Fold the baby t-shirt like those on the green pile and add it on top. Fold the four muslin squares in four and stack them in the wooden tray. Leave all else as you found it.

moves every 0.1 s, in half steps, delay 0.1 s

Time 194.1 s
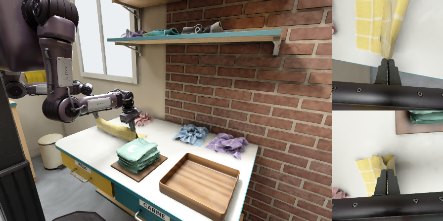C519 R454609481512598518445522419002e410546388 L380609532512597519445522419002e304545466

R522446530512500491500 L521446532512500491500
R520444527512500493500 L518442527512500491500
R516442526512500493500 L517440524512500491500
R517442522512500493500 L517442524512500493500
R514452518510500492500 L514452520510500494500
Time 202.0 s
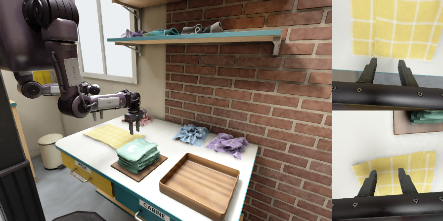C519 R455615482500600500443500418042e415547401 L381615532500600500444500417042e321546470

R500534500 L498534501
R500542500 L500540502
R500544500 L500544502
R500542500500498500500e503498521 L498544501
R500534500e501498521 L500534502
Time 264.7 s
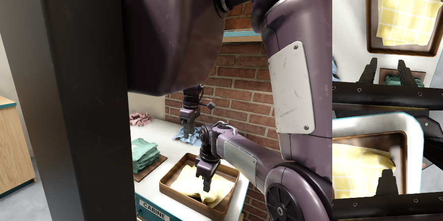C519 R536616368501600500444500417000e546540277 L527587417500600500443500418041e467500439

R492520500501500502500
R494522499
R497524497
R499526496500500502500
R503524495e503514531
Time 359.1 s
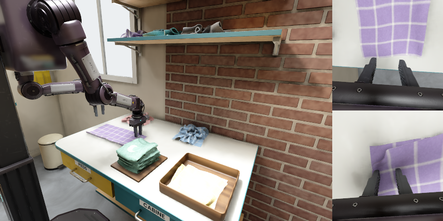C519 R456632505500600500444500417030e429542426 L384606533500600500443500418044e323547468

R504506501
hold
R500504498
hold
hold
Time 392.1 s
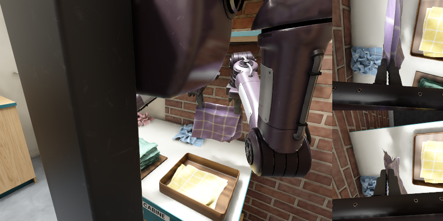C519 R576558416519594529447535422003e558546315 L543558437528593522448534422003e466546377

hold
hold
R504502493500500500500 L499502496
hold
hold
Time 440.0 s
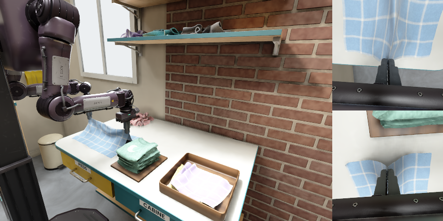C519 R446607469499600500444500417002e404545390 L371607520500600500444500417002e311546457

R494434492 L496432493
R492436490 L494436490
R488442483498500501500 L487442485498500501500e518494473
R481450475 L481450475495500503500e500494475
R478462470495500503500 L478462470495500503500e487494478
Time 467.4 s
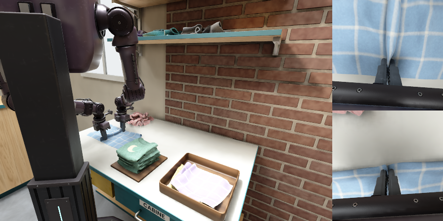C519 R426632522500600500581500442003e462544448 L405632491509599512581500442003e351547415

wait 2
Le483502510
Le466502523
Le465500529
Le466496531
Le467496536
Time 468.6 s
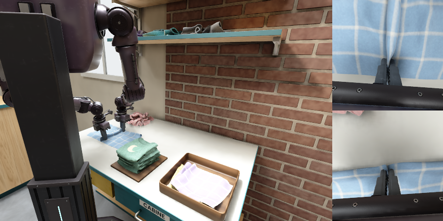C519 R426632522500600500581500442003e462544448 L405632491508599512581500442003e336545433

Le482482551
Le485480554
Le489476555
Le493474556
L497508495e495472556
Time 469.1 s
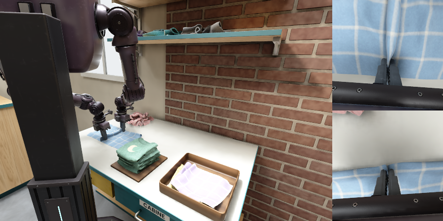C519 R426632522500600500581500442003e462544448 L405632491509599512581500442003e333540444

Le499468557
Le503466556
Le508464555
Le512462554
Le517460551
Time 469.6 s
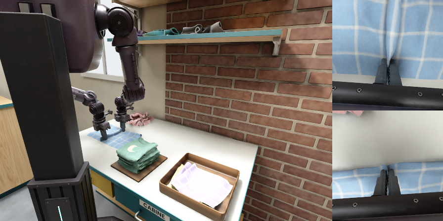C519 R426632522500600500581500442003e462544448 L405632491509599512581500442003e332531459

Le522460548
Le524462540
Re491502494 L495510495
Re483506486
Re481506485
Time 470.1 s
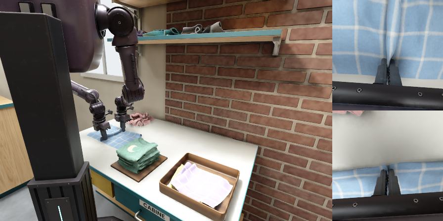C519 R426632522500600500581500442003e461544447 L405632491509599512581500442003e336522470

R501504496e482504488 L495506495
R501488496e491502488 L495490495e499492506
R501468496e497502487 L497470495
R500442498e497502485 L499444498
R501428496500498498500e494502482 L497430495500498502500
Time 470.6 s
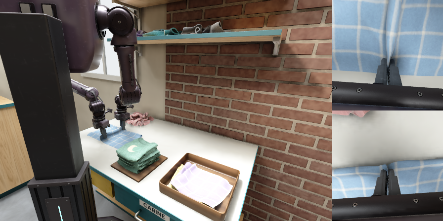C519 R427628522500600500581500442003e458546442 L405627491509599511581500442003e335520472

R499424498 L499426496
R499424498500500500500 L499426498
R498422500501500502500 L496424499501500502500
R496422501503500503500 L494424501501502504500e495468521
R495422503503502503500 L494424501501502504500e502458527
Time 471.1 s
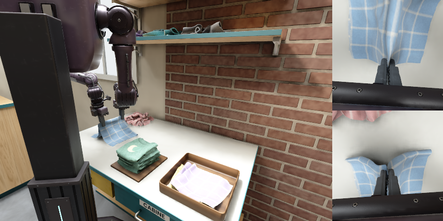C519 R426606522499600501582501442003e455547436 L404606491507599512582501442003e329514475

R494424501501504504500 L493426503503502505500e501460523
R492430500503504505500 L489432504503504505500e501456523
R489438502505508503500 L485440505503508505500e500444527
R483446502505516503500 L473446510504516507500e491428529
R477452501507522504500 L461452516504522507500e482418525
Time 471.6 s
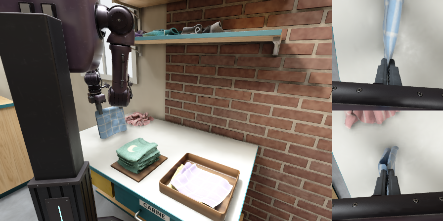C519 R423586523495600505577507436003e447546434 L400586493503599516577508436003e327497484

R473456500507524504500 L452456522505524505500e466422513
R473460500507524504500 L447460527505524505500e457442500
R473462502509524504500 L447462527506524508500
R477464503509524504500 L451466526506524508500
R480466506507524504500 L459466527507524506500
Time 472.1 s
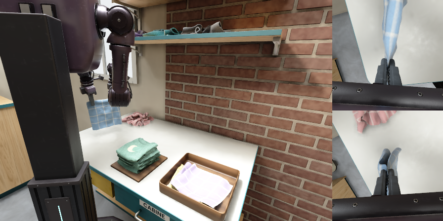C519 R417576523493599513561515422003e448547434 L387576500502598520561515422003e319483485

R484468507507524504500 L465468529507524506500
R486470507507524506500 L469470530507524506500
R487470505507524506500 L470470530507524504500
R487470505509524506500 L472472533509524504500
R488472507509524506500 L473472535509522506500
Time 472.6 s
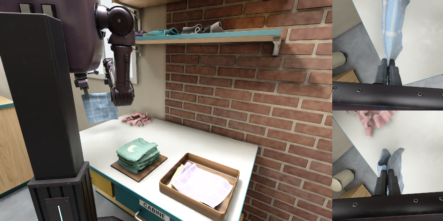C519 R412567525493597522541523412003e451547436 L378568509503596527541523412003e308475481

R488476507507524504500 L475474537507522506500
R490476506507524504500 L479476538507524506500
R490478506509524506500 L480478541509524504500
R490482506507522506500 L483480539507522504500
R493486504505518503500 L489484530507520504500
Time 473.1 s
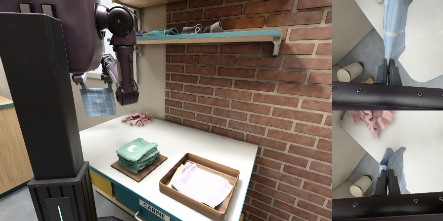C519 R408561528494595531519531407003e456546440 L371561520505594533519531407003e302470477

R497488503505514503500 L493488523505514503500
hold
hold
hold
hold
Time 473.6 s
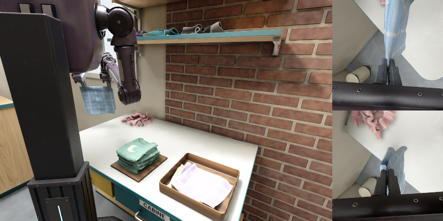C519 R407559529494594534510534407003e458546443 L370559525507593535511534407003e300469475

hold
L503500497
hold
hold
hold
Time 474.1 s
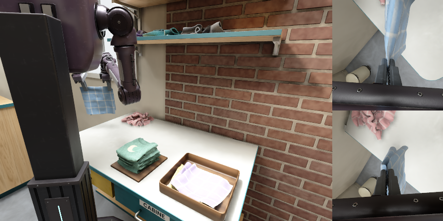C519 R407559529494594534510534407003e458546443 L370560524506594535511534407003e300469475

hold
hold
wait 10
B498496496
B494490490
B490482483
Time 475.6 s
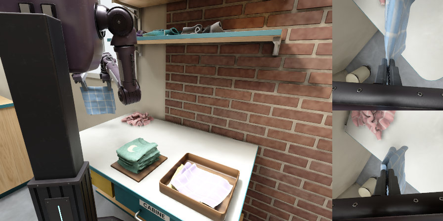C519 R408559529495594534510534406003e459546442 L371560524507594535511534407003e301469476

L512496494501502502500 B485474476
R513498495 L512496494 B481467469
B478462463
B475457458
B471452454
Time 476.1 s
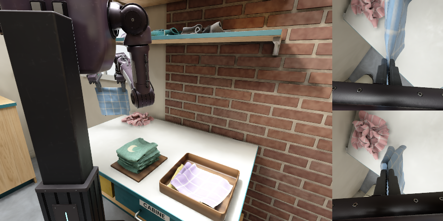C519 R438559520498594534501534406003e478546428 L400560519510593534500534406003e326469479

B469448450
B467446447
B465444445
B464442443
B464439445
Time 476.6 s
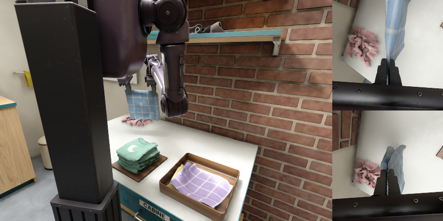C519 R489559496505594534482534408003e512546398 L452559503517593531481534408003e371469477

B463439447
B465443444
B465445442
B468449448
B473454454
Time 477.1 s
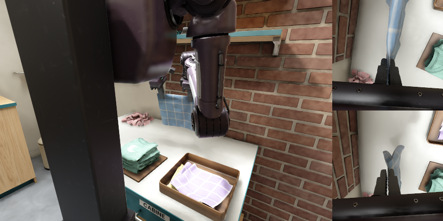C519 R538557453513594533463535414003e539547352 L502557468524593529463536415003e427469464

B477460460
B480466466
B483471472
B486477478
B490483484
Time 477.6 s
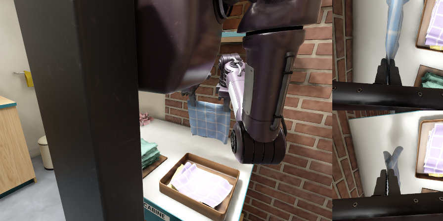C519 R570559425517594529450534420003e553546323 L537559445527593523450534420003e459469449

B494490490
hold
hold
hold
hold
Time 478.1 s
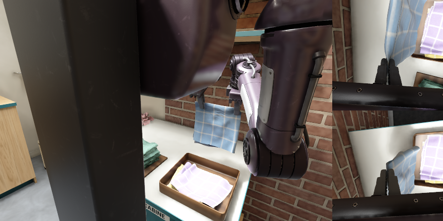C519 R576559417518594529447534422003e556546316 L544559438528593523447534422003e466469444

hold
hold
hold
hold
hold
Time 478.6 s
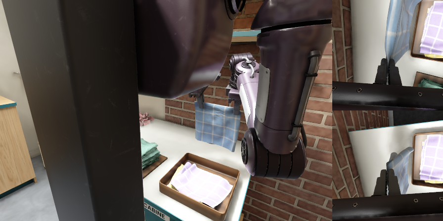C519 R576559416518594529447534422003e555547315 L544559437528593523447535422003e467469444

hold
R504502493500500500500 L502498492
hold
hold
L502502499
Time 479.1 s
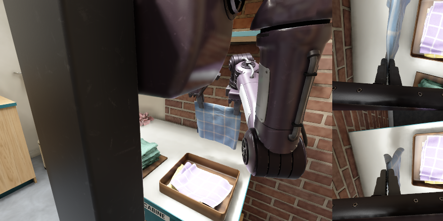C519 R576559416519594529448534422003e556547314 L543559437528593523447535422003e467469444

hold
hold
hold
hold
hold
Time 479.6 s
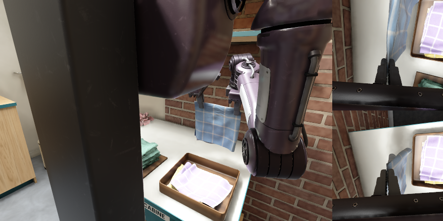C519 R576559416519594529448534422003e556547315 L543559437528593523447535422003e466469444

hold
hold
hold
hold
hold
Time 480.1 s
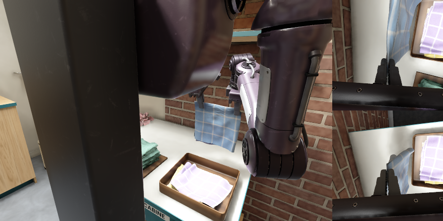C519 R576559416519594529448534422003e556547315 L543559437528593523447535422003e467469444

hold
hold
L503502497
hold
hold
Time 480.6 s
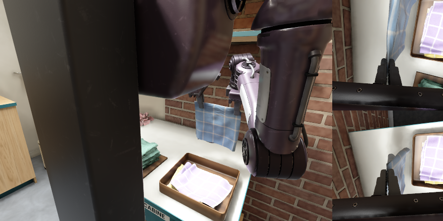C519 R576559416519594529448534422003e556547315 L543559437528593523447535422003e467469444

hold
hold
hold
hold
hold
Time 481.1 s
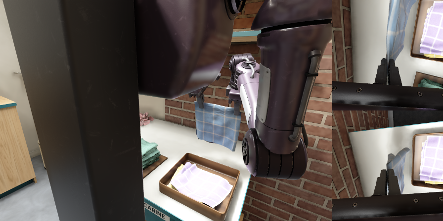C519 R576559416519594529448534422003e556547315 L543559437528593523447535422003e467469444

hold
hold
hold
hold
hold
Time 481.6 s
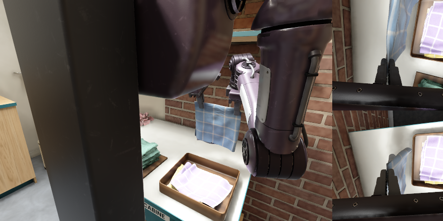C519 R576559416519594529448534422003e556547315 L543559437528593523447535422003e467469444

hold
hold
R509510504 L513510505
R519522515 L524522514
R528536523 L532536520
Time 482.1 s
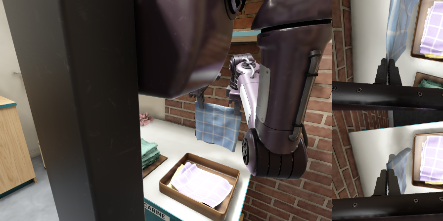C519 R576560416519594529448534422003e556547315 L544560438528593523447535422003e467469444

R531544526502502500500 L535546525
R527548525 L531550524
R524552522 L526552522
R516556518504500501500 L518558519502502499500
R513562515504500499500 L513564515503502497500e468528505
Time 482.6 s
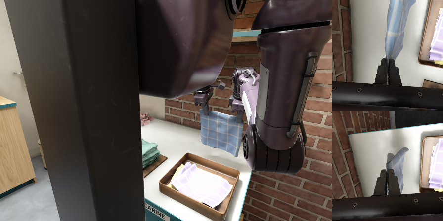C519 R584572423519594528447534422003e557546318 L552572444527593522447534422003e473477443

R509562512504500499500 L512564511503500497500e472526504
R506554508504500499500 L509556506505500497500e468526505
R498542491505498497500 L498542491505500497500e461518507
R485530474507498497500 L485530474505500497500
R469520456507500497500 L473520455507500497500
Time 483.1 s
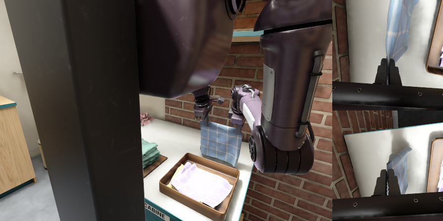C519 R585588425521592532448539424003e560546312 L554588446530592526448539424003e475486441

R460516443507500497500 L463516440507500496500
R459516439507500497500 L461516440505500497500
R462518442504500499500 L464520440505500497500e448502511
R467520447504500499500 L469520446505500497500
R470520452504500499500 L469520448504500499500
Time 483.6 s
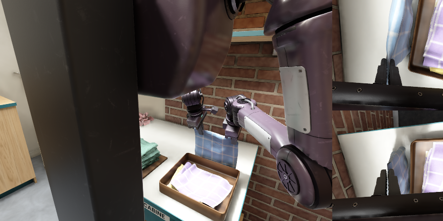C519 R574593410524589537449545426003e566544293 L543593431534589531450545426003e470490441

R470520450504500499500 L469520450504500499500
R470520450505500497500 L469520450505500497500
R472522451505500497500 L469520448505500497500
R474524451505500497500 L469522448504502499500e470494507
R474526451e538492531 L471526448502502499500e478490507
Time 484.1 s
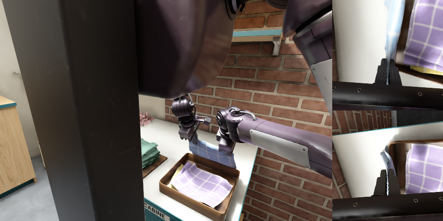C519 R566597397527587541451549428003e577537285 L535597419536587534451549428003e467496440

R478528452e523498534 L475526449502500499500e482492506
R476532453502502500500e514504538 L475528449e491492504
R476534453e505512540 L475532449
R476538453500500498500e495518538 L475534449502500499500
R475538455 L474534451
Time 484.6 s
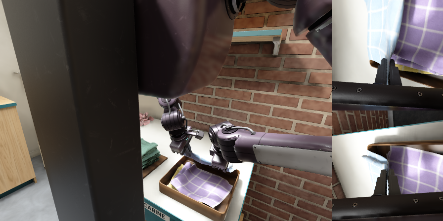C519 R556606383528586543451551429003e585532282 L525605404538586536452551429003e469504436

R475540457 L476536453
R475544457500500502500 L478540454500502502500
R476546460 L480542454498502501500
R478546462497500503500 L479542456496500501500
R481538467495500503500 L484536461495500503500
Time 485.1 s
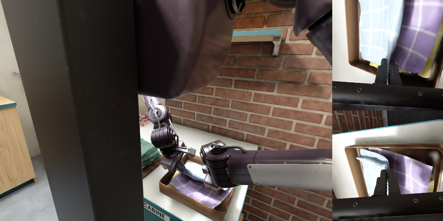C519 R548616372528586542451550429003e582533281 L517616393537586535451550429003e474511431

R486530472495500505500 L489528469495502505500
R495518485 L497514479
hold
L506502493500500500500
hold
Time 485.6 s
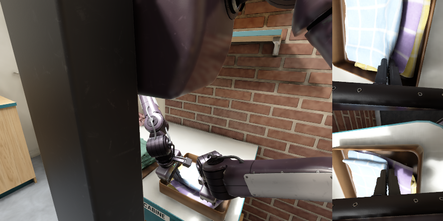C519 R545621367525588540450547427003e581533280 L514621389535588533450547427003e474513430

R503504497500500500513 L506502493500500500513
hold
hold
hold
hold
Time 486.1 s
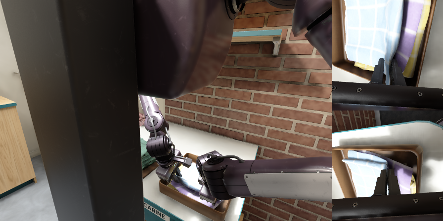C519 R545621367525588539450547427007e581533280 L514621389535588532450547427016e474513430

hold
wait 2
R503504497495500503503 L503500488495500503503
R499502494490500506506 L502498484490500506506
R497498487487502511500 L499496479485500511500
R497492485483502512509 L497488477483500512505e445480526
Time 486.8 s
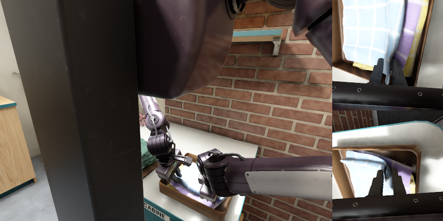C519 R545620367523590536449543425016e581533279 L514620388533590529449543425020e471513431

R499474485481500512500 L499470477481502512500
R500454490480500514504 L500452484480502514503
R505444497485502513500 L503440495486500515500
R512440509488502509503 L506438508492500515504e463464526
R526442522490502508500 L513442525494500515500e475456529
